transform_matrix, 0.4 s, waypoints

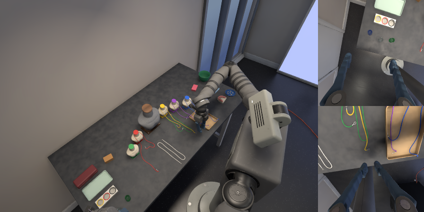R 315 -191 942, -13 3 -99, -26 -97 0, 22. L 451 545 1068, 17 -2 -98, -15 -99 0, 124. Camera 158 538 1999, 37 -55 -75, -87 -49 -7
right matrix: 0.958 -0.256 -0.130 0.315 -0.254 -0.967 0.035 -0.191 -0.134 -0.001 -0.991 0.942; gripper: 0.022
left matrix: 0.973 -0.154 0.175 0.451 -0.152 -0.988 -0.025 0.545 0.176 -0.002 -0.984 1.068; gripper: 0.124

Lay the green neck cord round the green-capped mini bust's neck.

right matrix: 0.957 -0.257 -0.134 0.315 -0.255 -0.966 0.033 -0.191 -0.138 0.002 -0.990 0.946
